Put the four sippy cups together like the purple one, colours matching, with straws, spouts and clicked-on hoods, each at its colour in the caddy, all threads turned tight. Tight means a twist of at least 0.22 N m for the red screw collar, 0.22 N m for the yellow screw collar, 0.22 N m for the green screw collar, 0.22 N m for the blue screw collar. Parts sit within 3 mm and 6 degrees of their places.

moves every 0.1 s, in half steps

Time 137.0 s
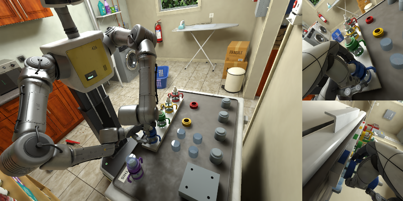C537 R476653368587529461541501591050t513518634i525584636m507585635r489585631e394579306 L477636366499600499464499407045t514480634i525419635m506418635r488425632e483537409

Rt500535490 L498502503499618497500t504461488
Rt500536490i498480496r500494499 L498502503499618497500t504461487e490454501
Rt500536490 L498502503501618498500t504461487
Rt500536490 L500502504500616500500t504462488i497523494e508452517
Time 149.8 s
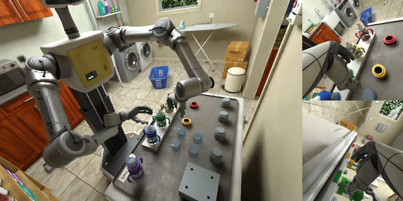C537 R472653409592529475526500597078t511504634i525598635m507598635r489598632e407598322 L518631390500600501549501413067t512491634i524408636m506408635r488407631e511541437

R545498591500486500500e562512555 L542562526498390499500
R538498575500488500500e551508546 L536566525498388499500
R526498556500492500500e537504535 L531568522498390499500
R513498532500494500500 L524562518498406499500
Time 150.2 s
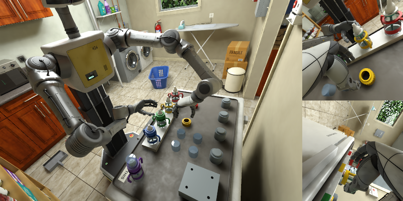C537 R480653425594529482518500598078t511504634i525598635m507598635r489598632e418600332 L527645395500600502597500477067t512491634i524408636m506408635r488407631e519556452

L516550512498426499500
L507528504497456498500
L500510500
hold
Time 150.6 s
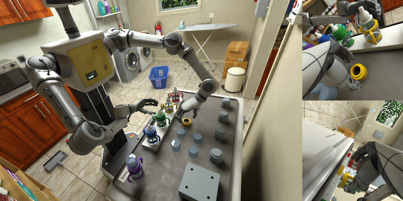C537 R481653427594529484517500599078t511504634i525598635m507598635r489598632e419600333 L530652397500600501599500513067t512491634i524408636m506408635r488407631e521561461

hold
hold
hold
L496496500
L494496499
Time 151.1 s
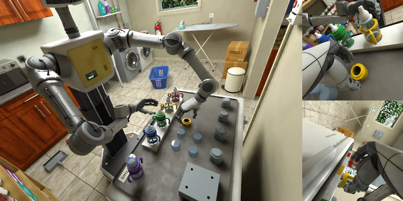C537 R481653427594529484517500599078t511504634i525598635m507598635r489598632e419600333 L530652396500600500599500512067t512491634i524408636m506408635r488407631e521561461

hold
hold
hold
R498498496 L496498495 B499500501
